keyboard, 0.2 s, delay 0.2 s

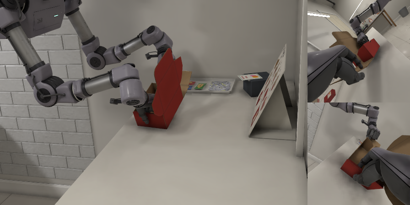R -65 548 1366, 10 95 29, 31 -31 90, 0, tips 16 33 124, 21 50 124, 5 46 63, -12 43 56, -28 40 51. L 19 487 1601, 15 90 -41, 10 40 91, 4, tips 16 -31 124, 21 -57 125, 5 -44 69, -11 -41 60, -27 -39 55. Base. Camera 588, -3 34 94, 100 8 0

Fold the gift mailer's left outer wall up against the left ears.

L> d1 s1 index 0 -1 -1 middle 0 0 1 ring 0 1 1 little 0 1 1
